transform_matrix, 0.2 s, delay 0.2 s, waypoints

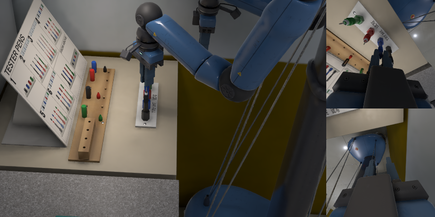R 233 -236 1006, 1 0 -100, 0 -100 0, 30. L 408 -57 984, 0 1 -100, -60 80 1, 12. Base. Camera 358 1171 1943, 0 -75 -66, -100 -4 5
right matrix: 1.000 0.002 0.014 0.233 0.002 -1.000 -0.001 -0.236 0.014 0.002 -1.000 1.006; gripper: 0.030
left matrix: -0.797 -0.604 -0.003 0.408 -0.604 0.797 0.008 -0.057 -0.003 0.008 -1.000 0.984; gripper: 0.012
base: 0.000 0.000 0.000

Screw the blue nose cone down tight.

right matrix: 1.000 0.002 0.001 0.233 0.002 -1.000 0.003 -0.236 0.001 -0.003 -1.000 1.006
left matrix: -0.974 0.228 0.009 0.408 0.228 0.974 0.007 -0.057 -0.008 0.009 -1.000 0.984; gripper: 0.009
